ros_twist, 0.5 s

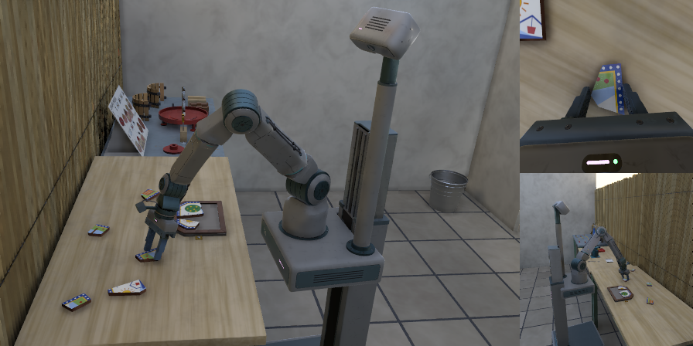R 550 -16 23, 31 14 -94, 43 -90 1, 53. Base. Camera 607 1358 895, -25 -88 -40, -97 25 6

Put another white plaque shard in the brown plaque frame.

twist: {linear: {x: -0.009, y: -0.010, z: 0.037}, angular: {x: -0.10, y: 0.00, z: 0.13}}
gripper: {position: 0.040}
cmd_vel: {linear: {x: 0.000, y: 0.000}, angular: {z: 0.000}}
